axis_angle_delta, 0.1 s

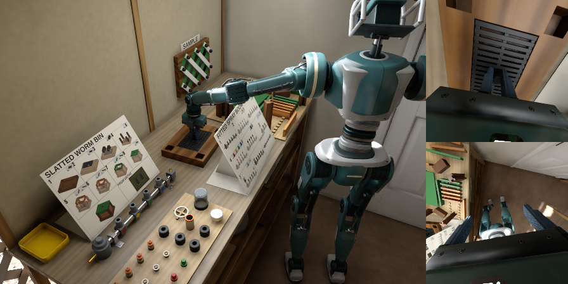R 404 -103 1332, 0 0 -100, 0 -100 0, 110. L 101 705 907, 0 1 -100, -34 -94 -1, 17. Base. Camera -1196 510 1835, 80 7 -59, 7 -100 -1

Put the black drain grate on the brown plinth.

right position: 0.0 0.0 0.0
left position: 0.0 0.0 -0.1; gripper: 3.2
base: 0.0 0.0 0.0
